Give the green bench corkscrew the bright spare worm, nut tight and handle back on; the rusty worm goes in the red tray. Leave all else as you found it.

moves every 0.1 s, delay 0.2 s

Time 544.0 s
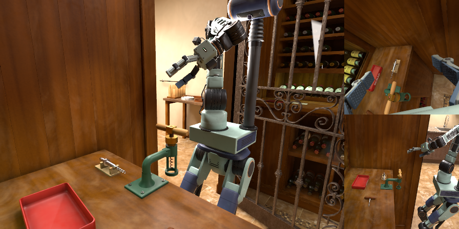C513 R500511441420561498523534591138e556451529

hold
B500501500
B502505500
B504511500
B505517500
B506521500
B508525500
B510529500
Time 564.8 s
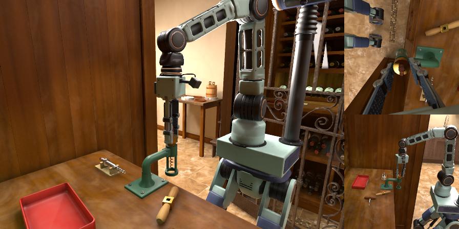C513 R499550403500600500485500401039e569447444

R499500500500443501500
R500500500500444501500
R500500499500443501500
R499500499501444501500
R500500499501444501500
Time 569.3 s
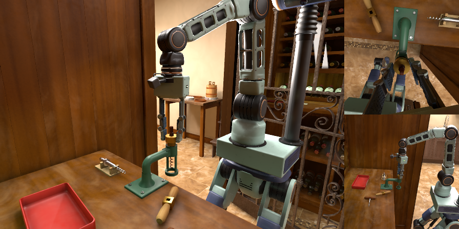C513 R499550403500600500407500537039e569447445

R500500500500477500500
R500500500500453500500
R500500500500445500500
R500500500501444500500
R500500500501444500500
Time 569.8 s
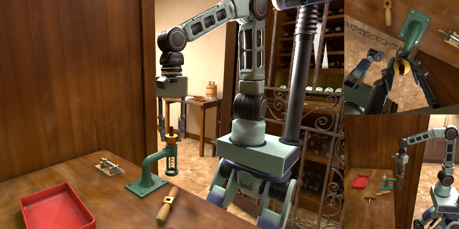C513 R499550403500600500404500473039e569447445

R500500500501445500500
R500500500500444500500
R499500500500444500500
R499500500501444501500
R499500500501444501500
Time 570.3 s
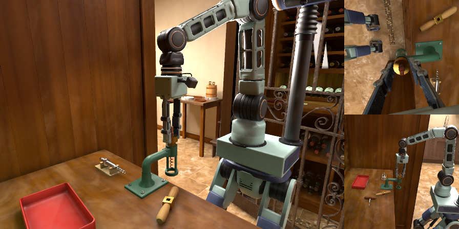C513 R499549403500600500465500406039e569447445

R499500500501443501500
R499500500501445500500
R499500500501444500500
R499500499501443501500
R500500499500443501500
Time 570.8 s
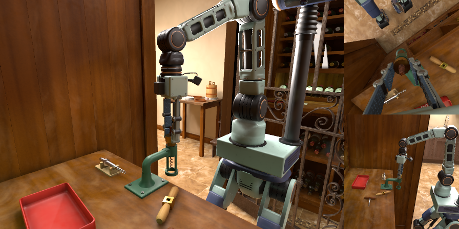C513 R499549403501600500563499422039e569447445

R500500499500444501500
R500500499500444501500
R500500499500444501500
R500500499500444502500
R500500499500445502500
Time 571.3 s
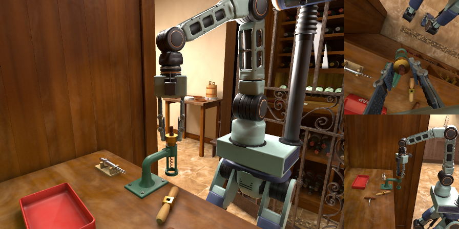C513 R499549403501600500599499517039e569447445

R500500499500443501500
R500500499500444501500
R500500499500443501500
R500500500500448501510
R500500500500467500509
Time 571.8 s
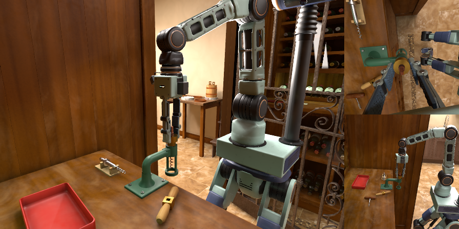C513 R499549403500600500526500596040e569447445

R500500500500491500500
R500500500499521500500
R501500500499544500500
R500500501500555500500
R500500500500557499500
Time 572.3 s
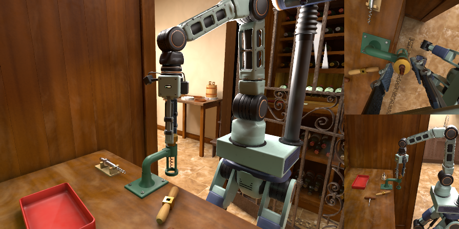C513 R499549403500600500538500592048e569447445

R500500500499556499500
R500500500500555500500
R500500500500556500500
R500500500500556500500
R500500500499557500500
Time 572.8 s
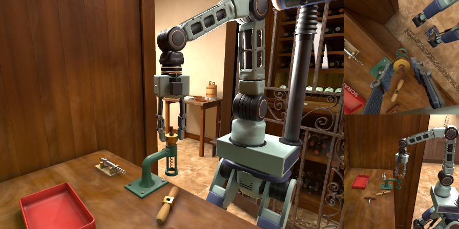C513 R499549403500600500599500513048e569447445

R500500500499555500500
R500500500499556499500
R500500500500556499500
R500500500500556499500
R500500500500556500500
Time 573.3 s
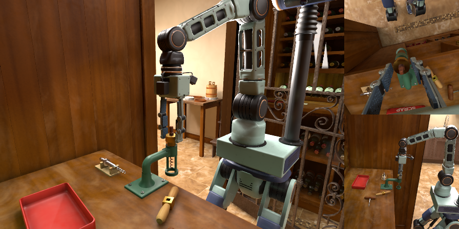C513 R499549403500600500561500420048e569447445

R500500500499557500500
R500500500499556500500
R500500500500556500500
R500500500500556500500
R500500500499557500500
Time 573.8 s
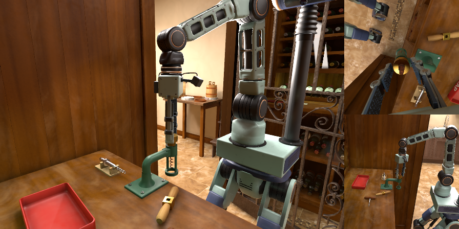C513 R499549403500600500452500412048e569447445

R500500500499556500500
R500500500499557499500
R500500500500556499500
R500500500500556500500
R500500500500552500480
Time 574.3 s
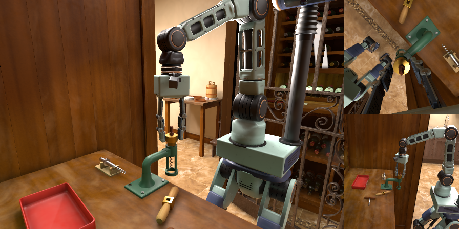C513 R499549403500600500401500487048e569447445

R500500500500533500500
R500500500500513500500
hold
hold
hold
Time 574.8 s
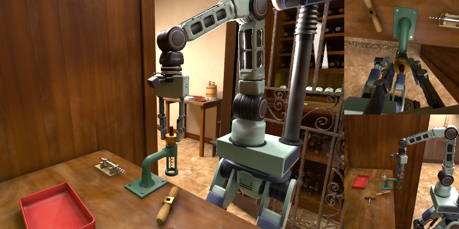C513 R499549403500600500407500538039e569447445

hold
R500500500500477500500
R500500500500453500500
R500500500500445500500
R500500500500445501500
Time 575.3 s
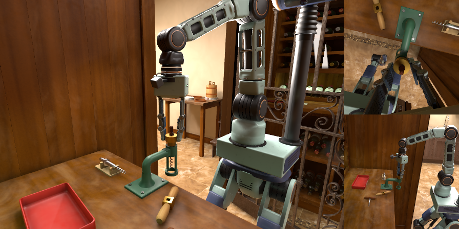C513 R499549403500600500400500504038e569447445

R500500500500445501500
R500500500500443501500
R500500500500443501500
R500500500500444501500
R500500500500443500500
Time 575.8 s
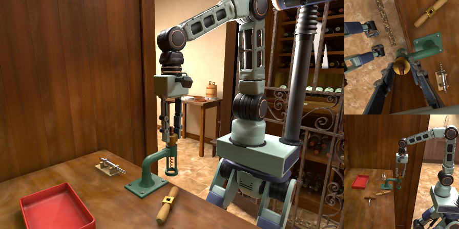C513 R499549403500600500445500416038e569447445

R500500500500444500500
R500500500501444500500
R500500500501443501500
R500500500500443501500
R500500500501443501500
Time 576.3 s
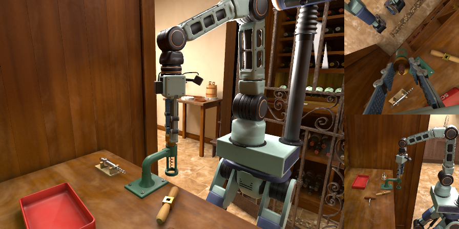C513 R499549403500600499554499416038e569447445

R500500499501443501500
R500500499501445501500
R500500500501443501500
R500500500501444501500
R500500500500444501500
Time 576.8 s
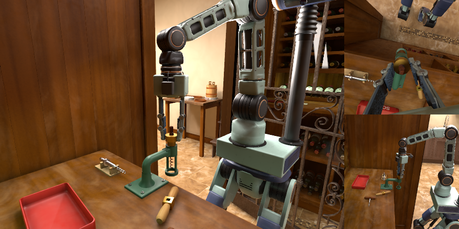C513 R499549403501600500600499495038e569447445

R500500500500444501500
R500500500500443501500
R500500500500444501500
R500499500500444500500
R500498500500444500500
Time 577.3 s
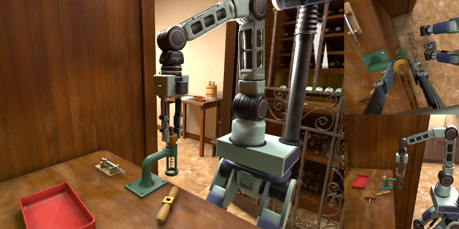C513 R499549403500600500554500584038e569447445

R500497500500444500500
R500497500500448501500
R500499500500467501500
R500500500501487500500
hold
